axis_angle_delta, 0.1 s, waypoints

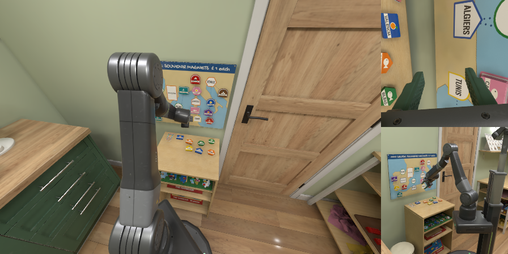R 455 -494 210, 52 -52 -68, 49 -47 73, 56. Base. Head -40 40. Camera -104 -57 742, 59 -49 -64, -64 -77 0

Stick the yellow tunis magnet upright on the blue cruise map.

position: -2.2 0.5 -8.0; rotation: 0.68 0.73 0.01 18.3
base: 0.0 0.0 0.0
head: 0.9 -0.1
